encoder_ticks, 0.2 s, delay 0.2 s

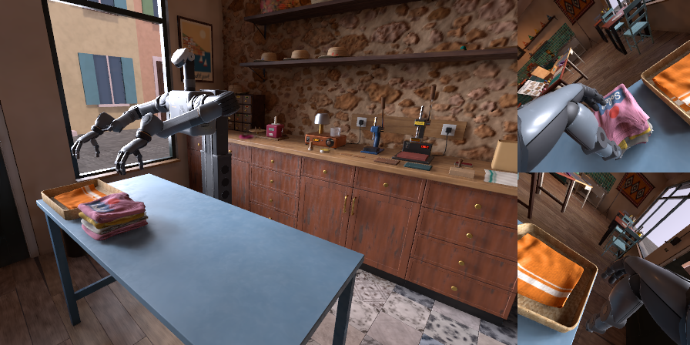R joints 34 71 -51 122 33 -58 63, 581 -207 197, 9 3 -100, 99 9 9, 80, tips 17 -2 123, 28 95 125, 6 95 125, -17 95 121. L joints 38 96 -60 138 35 -61 88, 504 280 221, 4 1 -100, -97 -22 -4, 81, tips 17 2 124, 28 -95 124, 6 -95 125, -17 -95 121. Torso joints 727. Base. Camera 837 1474 562, -64 -71 -30, -74 67 2
2433,2853,1472,3436,2419,1388,2769,80,17,-2,123,28,95,125,6,95,125,-17,95,121,2480,3136,1369,3622,2442,1358,3051,81,17,2,124,28,-95,124,6,-95,125,-17,-95,121,727,0,0,2048

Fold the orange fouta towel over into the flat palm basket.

2339,2983,1521,3536,2428,1413,2824,80,17,-2,124,27,95,125,6,95,125,-16,95,121,2389,3387,1348,3671,2419,1563,3125,81,17,2,124,28,-95,124,6,-96,125,-16,-94,121,727,0,0,2048
